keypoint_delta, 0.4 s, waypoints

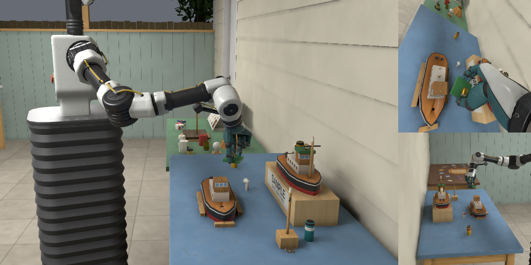R 112 385 1245, 1 100 0, 38 0 92, 48, tips 15 16 124, 24 79 125, 6 79 125, -10 42 56, -22 42 51. Base. Camera 577, 0 24 97, 100 -1 0

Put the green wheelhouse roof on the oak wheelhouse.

R479521506517500512478500493t503535489i498480496m500483496r500500500l500500500 B500500500
